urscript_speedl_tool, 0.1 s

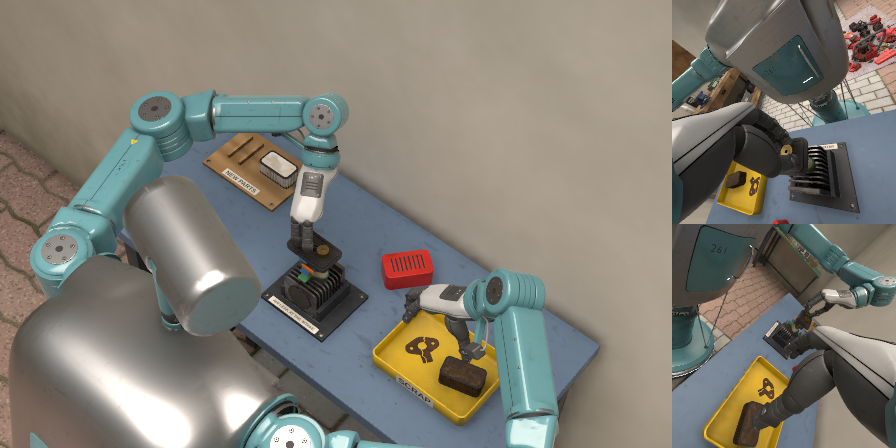R 177 1497 975, 0 100 0, -76 0 65, 96, tips 15 -11 123, 21 104 124, 4 104 125. L -38 1515 1190, -3 100 0, 15 0 99, 12, tips 15 -35 124, 21 -61 125, 4 -62 125. Base. Camera 1680, 1 78 63, 100 -1 0

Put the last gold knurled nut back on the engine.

speedl(in_tool([0.000, 0.000, 0.000, 0.00, 0.00, 0.00]), a=5) # right
rq_move(0) # right
set_thumb([0.000, 0.000, 0.000]) # right
set_index([0.000, 0.000, 0.000]) # right
set_middle([0.000, 0.000, 0.000]) # right
speedl(in_tool([0.000, 0.000, 0.000, -0.10, -0.01, 2.20]), a=5) # left
rq_move(255) # left
set_thumb([0.000, 0.000, 0.000]) # left
set_index([0.000, 0.000, 0.000]) # left
set_middle([0.000, 0.000, 0.000]) # left
set_base([0.000, 0.000, 0.00])
